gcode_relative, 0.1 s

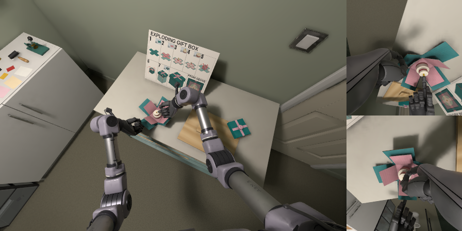R 547 29 107, 8 97 -23, -2 -23 -97, 0, tips 32 78 95, 26 106 122, 5 40 64, -11 37 59, -27 37 55. L 501 100 95, 33 -92 -21, 31 -10 94, 0, tips 33 -78 94, 26 -110 121, 5 -40 64, -11 -37 59, -27 -36 54. Base. Head -10 68. Camera 216 -10 804, 37 -7 -93, -17 -98 0

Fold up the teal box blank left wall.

T2 G91 G1 X6.6 Y-6.7 Z8.7 A-2.1 B-0.7 C0.0 S0.0
